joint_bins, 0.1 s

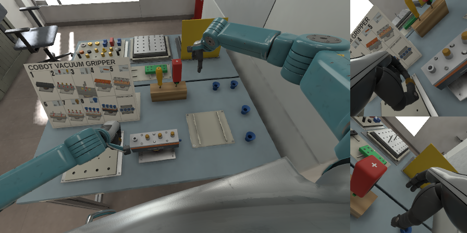R joints 75 35 -86 60 56 -49 46, 646 -301 204, 0 1 -100, 99 -16 0, 74, tips 15 2 124, 24 91 126, 7 91 125. L joints 40 36 -73 117 13 -77 66, 395 104 129, 0 0 -100, -98 17 0, 3, tips 18 -33 106, 18 -59 108, 6 -44 66. Torso joints 508. Base. Head -17 56. Camera 88 -21 673, 53 -17 -83, -30 -96 0

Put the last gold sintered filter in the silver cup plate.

128 128 128 129 128 128 128 198 128 128 128 128 128 128 128 128 128 129 119 126 122 126 125 129 1 128 128 128 128 128 128 128 128 128 128 128 128 128 128 128
